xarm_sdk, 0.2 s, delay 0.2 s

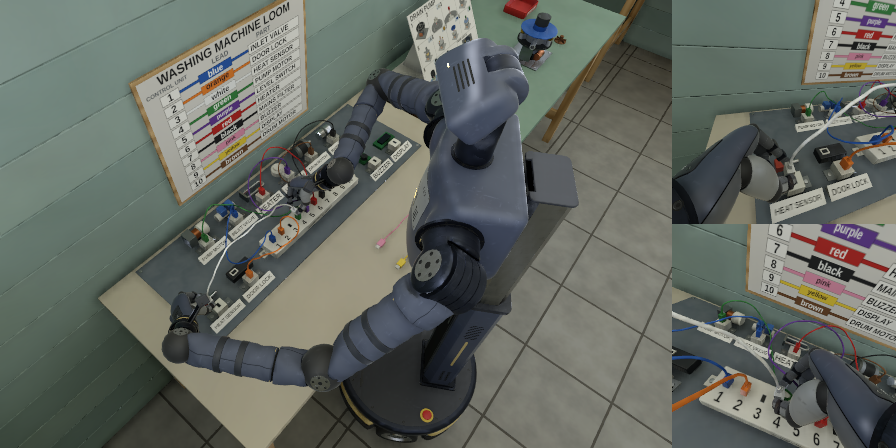R 453 -160 103, 17 29 -94, 85 -52 0, 5, tips 15 33 124, 15 61 126, 7 45 62, -10 43 56, -22 42 51. L 609 181 104, -31 -56 -77, -88 48 0, 5, tips 15 -32 125, 16 -59 126, 7 -45 63, -10 -43 56, -22 -42 51. Base. Camera 218 651 1194, 8 -58 -81, -99 -17 3
right.set_servo_cartesian([453.1, -160.4, 102.7, -179.9, -19.7, 58.6])
right.set_gripper_position(46)
right.move_thumb(14.6, 32.6, 123.9)
right.move_index(15.4, 60.8, 125.7)
right.move_middle(6.8, 44.8, 62.4)
right.move_ring(-10.5, 43.2, 55.8)
right.move_little(-22.0, 41.9, 50.8)
left.set_servo_cartesian([609.0, 181.4, 103.6, 180.0, -39.9, -118.5])
left.set_gripper_position(45)
left.move_thumb(14.5, -32.3, 124.7)
left.move_index(16.3, -59.5, 126.4)
left.move_middle(6.9, -45.4, 62.8)
left.move_ring(-10.1, -43.4, 55.5)
left.move_little(-21.9, -41.7, 51.1)
base.move(0.0, 0.0, 0.0)

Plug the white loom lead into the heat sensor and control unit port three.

right.set_servo_cartesian([461.0, -160.7, 88.5, -179.6, -20.8, 58.4])
right.set_gripper_position(0)
right.move_thumb(15.9, 41.7, 122.0)
right.move_index(16.5, 51.7, 123.8)
right.move_middle(6.7, 44.8, 63.1)
right.move_ring(-10.7, 43.5, 55.5)
right.move_little(-21.4, 41.2, 51.0)
left.set_servo_cartesian([618.6, 176.1, 86.8, 179.5, -41.3, -118.1])
left.set_gripper_position(0)
left.move_thumb(17.4, -51.2, 118.7)
left.move_index(19.0, -40.6, 119.1)
left.move_middle(6.8, -45.5, 62.8)
left.move_ring(-10.3, -43.7, 55.3)
left.move_little(-21.3, -41.0, 51.4)
base.move(-0.1, 0.0, 0.0)
